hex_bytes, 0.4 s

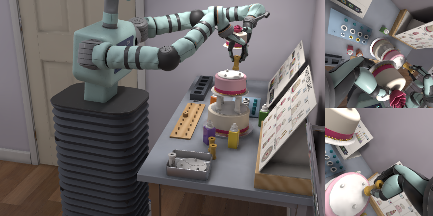R 303 488 1674, -2 100 0, 100 2 -3, 13, tips 12 25 104, 18 51 105, 4 52 105. L 351 447 1879, -57 -5 -82, 3 -100 5, 54, tips 13 -8 104, 18 -75 107, 3 -75 105. Base. Camera 813, 0 39 92, 100 0 0

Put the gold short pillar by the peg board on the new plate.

8AE8D085E7F780A881FE3800800800800800800800800800800803805800800800818800800800800800800800800800800800800
